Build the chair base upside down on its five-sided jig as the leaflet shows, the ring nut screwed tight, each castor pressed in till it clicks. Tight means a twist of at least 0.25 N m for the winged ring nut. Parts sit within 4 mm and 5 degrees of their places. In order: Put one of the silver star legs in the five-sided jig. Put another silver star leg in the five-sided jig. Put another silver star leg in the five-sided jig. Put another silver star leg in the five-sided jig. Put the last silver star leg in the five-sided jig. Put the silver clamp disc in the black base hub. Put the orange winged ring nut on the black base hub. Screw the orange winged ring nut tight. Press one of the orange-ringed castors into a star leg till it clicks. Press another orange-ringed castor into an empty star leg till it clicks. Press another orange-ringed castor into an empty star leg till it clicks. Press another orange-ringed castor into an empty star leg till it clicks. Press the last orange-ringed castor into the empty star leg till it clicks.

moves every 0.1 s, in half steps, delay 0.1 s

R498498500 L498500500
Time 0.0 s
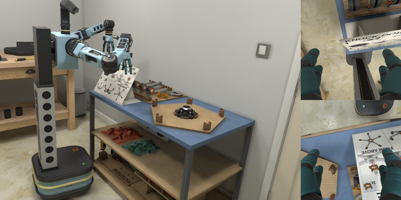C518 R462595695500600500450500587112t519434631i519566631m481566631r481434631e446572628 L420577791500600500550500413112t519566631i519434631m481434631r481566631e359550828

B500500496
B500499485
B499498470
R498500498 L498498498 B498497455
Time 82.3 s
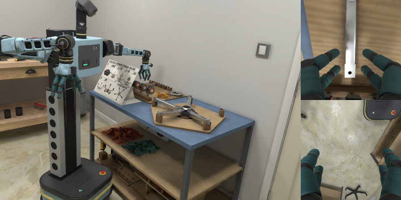C518 R412590533500600500547500588112t519434631i519566631m481566631r481434631e337547543 L498635819500600500567500425041t519529631i519471631m481471631r481529631e439569771

L499502502
hold
hold
L498498499
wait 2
Le503480503
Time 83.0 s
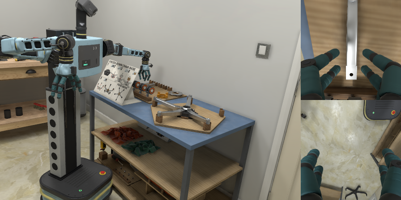C518 R412590533500600500547500588112t519434631i519566631m481566631r481434631e337547543 L498636820501600501566500425041t519529631i519471631m481471631r481529631e439570771

Le507464505
Le509450504
Le514452504
Le518454499
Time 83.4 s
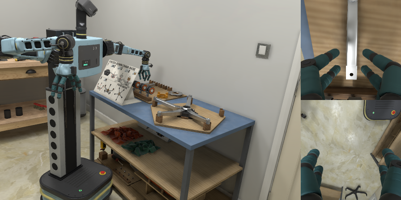C518 R412590533500600500547500588112t519434631i519566631m481566631r481434631e337547543 L498636820501600501566500425041t519529631i519471631m481471631r481529631e440565771

Le521458498
Le522458494
Le521462496
hold
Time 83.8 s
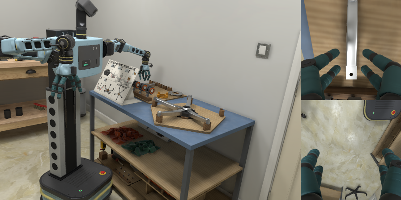C518 R412590533500600500547500588112t519434631i519566631m481566631r481434631e337548543 L498636820501600501566500425041t519529631i519471631m481471631r481529631e441560771

hold
hold
hold
hold
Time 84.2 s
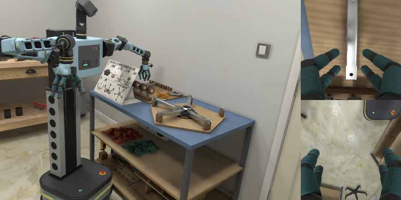C518 R412590533500600500547500588112t519434631i519566631m481566631r481434631e337548543 L498636820500600501566500425041t519529631i519471631m481471631r481529631e444556771

hold
L499502497
L499506497
L499518497
L501532498
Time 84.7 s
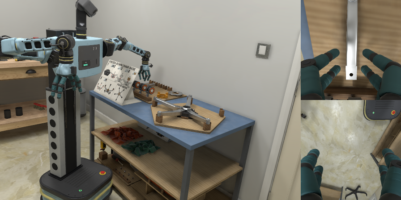C518 R412590533500600500547500588112t519434631i519566631m481566631r481434631e337548543 L498637820501600501566500425041t519529631i519471631m481471631r481529631e444556771

L502546496499500502500
L500556496
L499558497
L498556499500500500500
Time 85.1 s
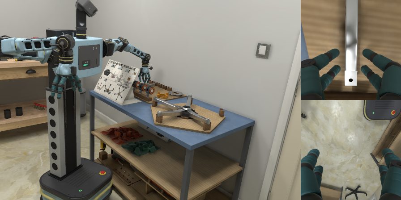C518 R412590533500600500547500588112t519434631i519566631m481566631r481434631e337548543 L498643819500600500566500425041t519529631i519471631m481471631r481529631e447559770

L500546500
L500536500
L500524500
L500516500
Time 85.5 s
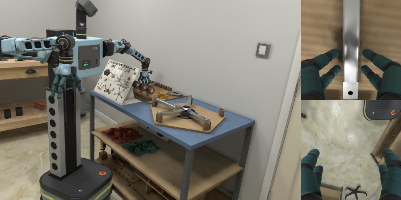C518 R412590533500600500547500588112t519434631i519566631m481566631r481434631e337548543 L498651819500600500566500425041t519529631i519471631m481471631r481529631e451562769

hold
hold
hold
hold
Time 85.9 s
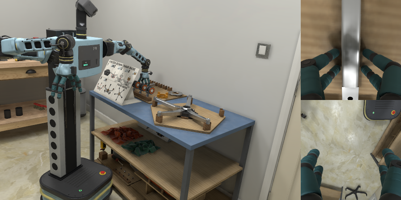C518 R412590533500600500547500588112t519434631i519566631m481566631r481434631e337548543 L498654819500600500566500425041t519529631i519471631m481471631r481529631e453563768

Lt500495500i500506500m500506500r500494500
Lt500489500i500512500m500512500r500488500
Lt500489500m500512500r500488500
Lt500498500i500504499m500505499r500495499
Lt500493497i500513495m500514495r500486495
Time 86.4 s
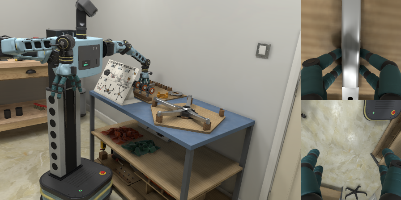C518 R412590533500600500547500588112t519434631i519566631m481566631r481434631e337548543 L498654819500600500566500425027t519521631i519478632m481477632r481522632e453563768

Lt500485493i500526488m500527488r500474488
L498498499t500480491i500531485m500532484r500468484
L498492499
L498486499
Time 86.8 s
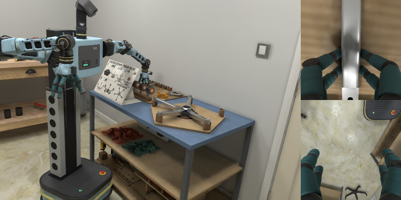C518 R412590533500600500547500588112t519434631i519566631m481566631r481434631e337548543 L498654819500600500566500425024t519520630i519480630m481479631r481521631e453563768

L498472499
L498458499t500483493
L498442499
L498432499
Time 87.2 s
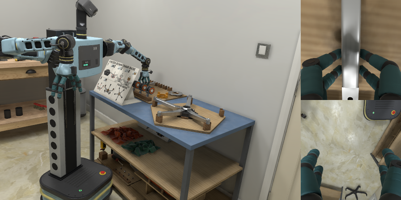C518 R412590533500600500547500588112t519434631i519566631m481566631r481434631e337548543 L498650819500600500566500425024t519520630i519480630m481479631r481521631e451562769

L498434499
L498446499
L498466499
hold
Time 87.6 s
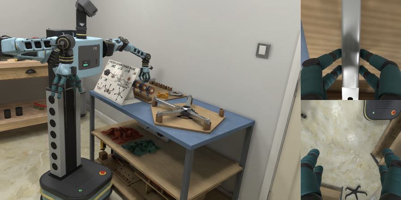C518 R412590533500600500547500588112t519434631i519566631m481566631r481434631e337548543 L498640819500600501566501425024t519520630i519480630m481479631r481521631e447557770

hold
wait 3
L499496497
L500496496
hold
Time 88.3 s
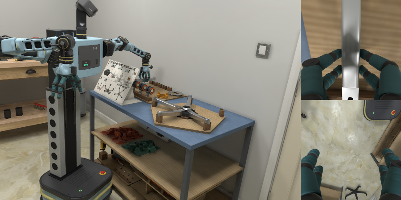C518 R412590533500600500547500588112t519434631i519566631m481566631r481434631e337548543 L498640819500600500566500425024t519520630i519480630m481479631r481521631e446557770

hold
hold
B501500499
B508499492
B521497478
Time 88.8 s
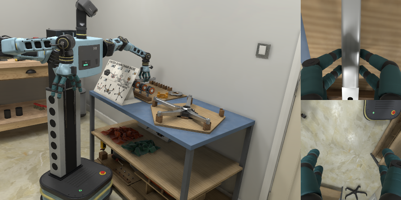C518 R412590533500600500547500588112t519434631i519566631m481566631r481434631e337548543 L498639819500600500566500425024t519520630i519480630m481479631r481521631e446556770

B536494463
B547492451
B553491445
B554491444
